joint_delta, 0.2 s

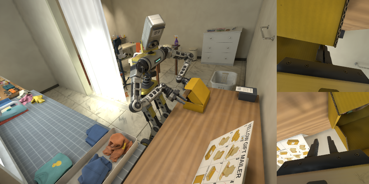R joints 25 47 -70 137 -21 -80 84, 401 -138 124, 88 5 -47, 1 99 13, 30. L joints 64 45 -120 123 -36 -88 114, 443 160 109, 98 -3 -18, 4 100 3, 2. Torso joints 419. Base. Camera 677 -975 773, -56 64 -52, 80 58 -15

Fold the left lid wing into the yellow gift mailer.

R594530599491801509433520 L501501501501509502499498 B500500500
